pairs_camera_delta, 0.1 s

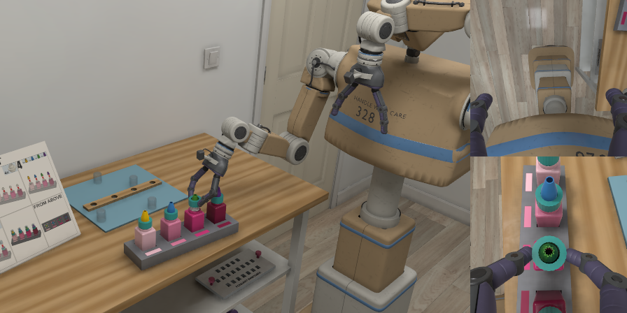R -115 125 1635, -49 87 6, -59 -38 71, 33, tips 0 -24 146, 0 25 146. L 317 -95 1400, -7 90 44, -71 -35 61, 126, tips 0 75 146, 0 -74 147. Base. Camera 973, 7 -90 -44

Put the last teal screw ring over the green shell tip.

R: position x=-1 y=+2 z=+0 grip=-15 thumb thumb_x=+0 thumb_y=+8 thumb_z=-2 index index_x=+0 index_y=-12 index_z=-3 | L: position x=+0 y=+0 z=+0 | base forward=+0 left=+0 turn_left=+0.0
